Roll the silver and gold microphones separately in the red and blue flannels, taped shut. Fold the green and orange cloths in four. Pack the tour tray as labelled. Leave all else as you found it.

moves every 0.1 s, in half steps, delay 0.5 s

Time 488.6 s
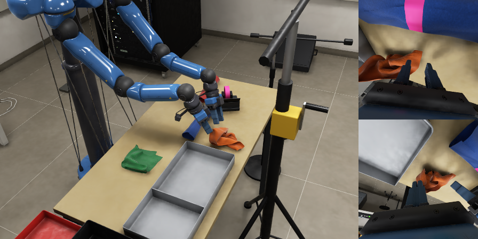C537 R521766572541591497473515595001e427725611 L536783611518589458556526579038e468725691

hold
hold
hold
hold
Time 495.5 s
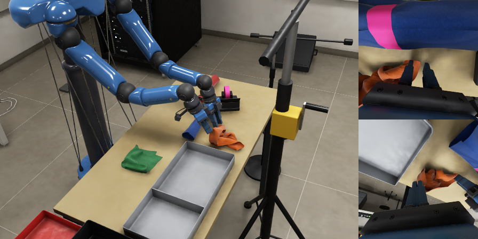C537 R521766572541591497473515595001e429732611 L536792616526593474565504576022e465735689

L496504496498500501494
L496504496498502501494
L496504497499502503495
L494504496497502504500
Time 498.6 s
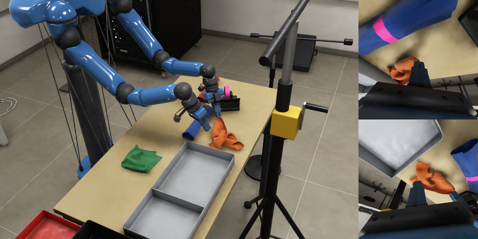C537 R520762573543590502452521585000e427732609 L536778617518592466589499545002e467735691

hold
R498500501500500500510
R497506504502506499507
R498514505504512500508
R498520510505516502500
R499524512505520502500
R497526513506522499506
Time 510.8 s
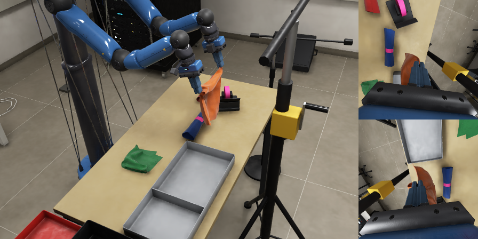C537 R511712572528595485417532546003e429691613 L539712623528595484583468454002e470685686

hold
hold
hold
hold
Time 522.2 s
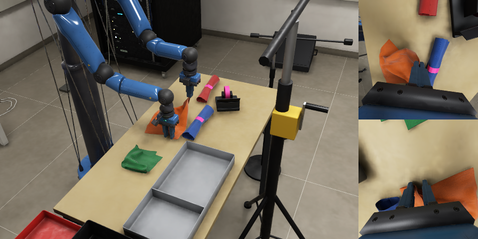C537 R474792600500600501413500549024e402715629 L502762642496600502587505451002e452708700

R504498498510500493500
R502498499505500497495
R502500499502500499495
R504500498
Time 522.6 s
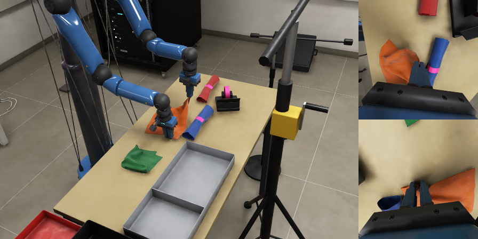C537 R474792599509598515413500549014e400715626 L502762642496600502587505451002e452708700

R504500498
R504500498
R504500498
hold
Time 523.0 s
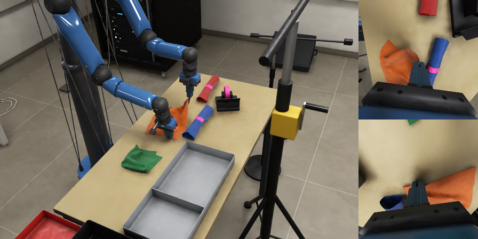C537 R475792599512597522413500549004e401715624 L502762642496600502587505451002e452708700

hold
hold
hold
R500496500
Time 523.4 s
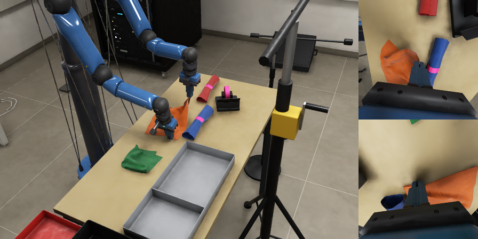C537 R476792598513597522413500549004e401714624 L502762642496600502587505451002e452708700

R500492500
R502490499
R502488499498500501500
R503486496
R502486499498500501500
R502484499
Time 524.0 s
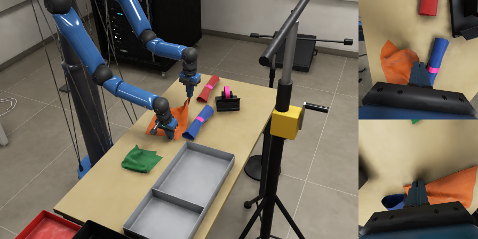C537 R476792598513597522413500549004e402714623 L502762642496600502587505451002e452708700

R503484496498500501500
R503482496496500502500
R503482496496500502500
R501486497
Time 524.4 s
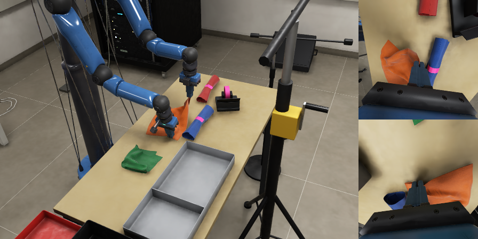C537 R477789598512597521413500549004e402714624 L502762642496600502587505451002e452708700

R502488499498500501500
R502492499
hold
hold
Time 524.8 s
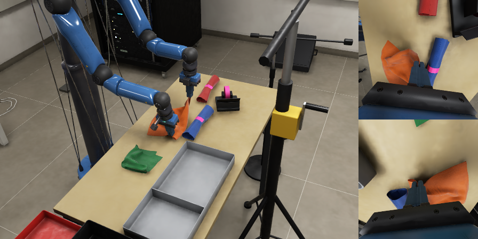C537 R477786597511597520413500549004e402714624 L502762642496600502587505451002e452708700

hold
L482502496498500501500
L466506490496500500500
L455510487495500498500
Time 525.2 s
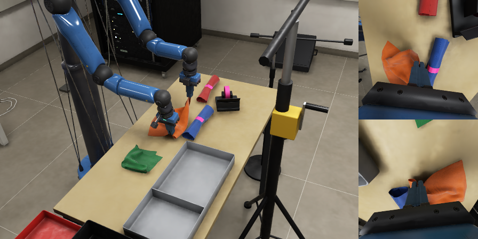C537 R478783597511598518413500549004e402714624 L502762642496600502587505451002e452708700

L448514486495500498500
L445516485493500499500
L445518485493500499500
L451522487495500498500
L453524488495500498500
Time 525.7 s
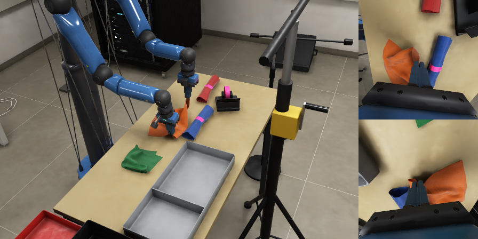C537 R478783597510598518413500549004e402714624 L500763641496600501587504451002e449710701

L453526488494500496500
L454530489496500496500
L457532490496500497500
L460532491496500497500
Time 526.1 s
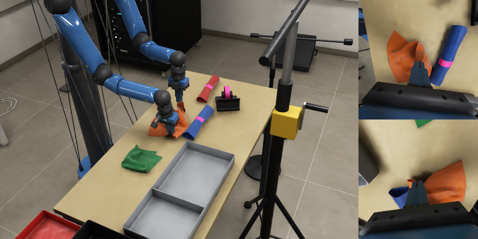C537 R477783597511598518413500549004e402714624 L487767637497600496587500451002e442714705

L465534493498500496500
L471532492
L477532494
L480532496
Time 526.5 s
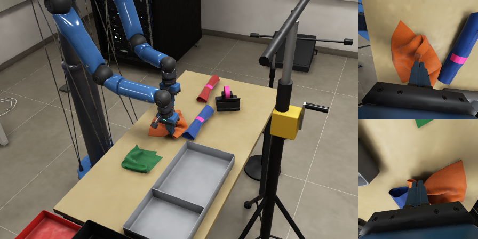C537 R478783597511598518413500549004e402714624 L477773635500600492587496451002e436717708

L483530497
L486528498
L488526499
L491522500
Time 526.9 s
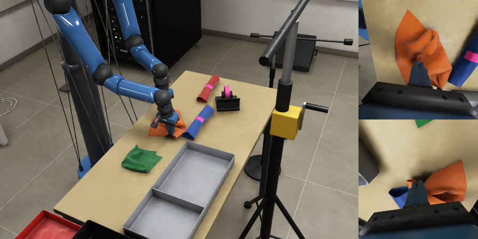C537 R478783597511598518413500549004e402714624 L470779633502600491587494452002e432718710

L495516498
L497512499
L500510500
L500510500
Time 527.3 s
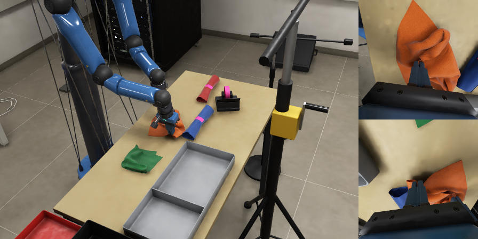C537 R478783597511598518413500549004e402714624 L465787632502600491587494452002e431718709

L498508501
L499508503
hold
hold
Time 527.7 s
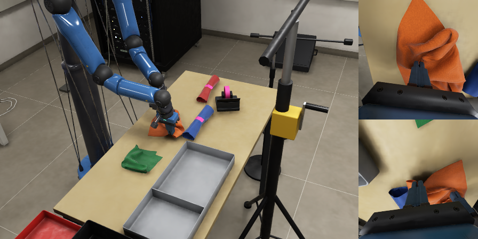C537 R478783597511598518413500549004e402714624 L464791632502600491587494452002e431718709

R500500500500500500496
hold
hold
R502500499501500502509
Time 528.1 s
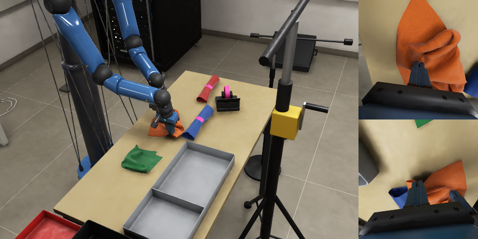C537 R477783597511598518413500549004e402714624 L464792631502599490587493452002e431718709

hold
R503498496500500500497
R501496493
R500494491
R502492490
R504492489
